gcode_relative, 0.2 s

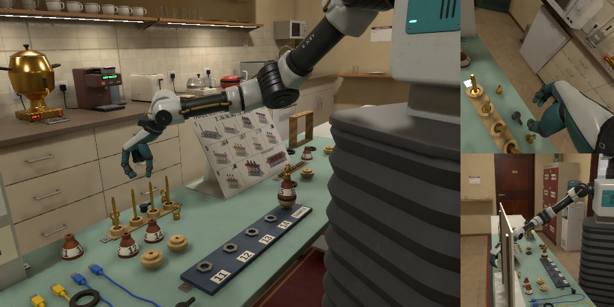R 409 -642 118, -4 7 -100, 81 -59 -7, 35, tips 15 21 124, 24 71 125, 6 71 125, -10 40 66, -21 39 60. Base. Camera 493 341 459, -34 -89 -29, -93 36 -3

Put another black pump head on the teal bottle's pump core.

G91 G1 X0.6 Y8.8 Z-31.8 A0.8 B0.3 C2.6 S35.3
